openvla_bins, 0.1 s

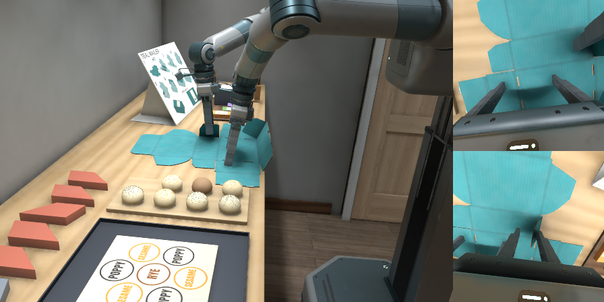R -58 -79 1372, 8 92 37, 3 -38 93, 46. L 9 7 1249, -20 91 37, 5 -37 93, 128. Base. Camera 489, 5 -93 -37

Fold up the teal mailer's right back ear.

128 134 127 129 126 133 79 128 128 128 128 128 128 255 128 128 128
